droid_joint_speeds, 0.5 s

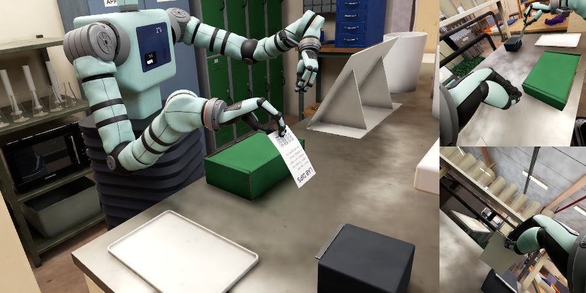R joints 13 12 23 114 41 -53 5, 540 -368 208, 75 2 -66, 66 -10 75, 0, tips 13 36 103, 17 45 104, 3 44 105. L joints 62 22 -29 70 108 -101 28, 524 16 193, -37 -19 -91, -59 80 7, 0, tips 11 -36 102, 19 -41 105, 3 -42 105. Torso joints 372. Base. Camera 666 -988 456, -35 85 -39, 94 34 -9

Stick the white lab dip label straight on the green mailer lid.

[-0.06, 0.01, -0.12, 0.13, -0.16, -0.07, 0.26, 1.00, 0.000, 0.000, 0.000, 0.000, 0.000, 0.000, -0.001, 0.002, 0.002, 0.00, 0.00, 0.00, -0.01, 0.00, 0.00, -0.01, 1.00, 0.000, 0.000, 0.000, 0.000, 0.000, 0.000, 0.000, 0.000, 0.000, 0.001, 0.000, 0.000, 0.000]
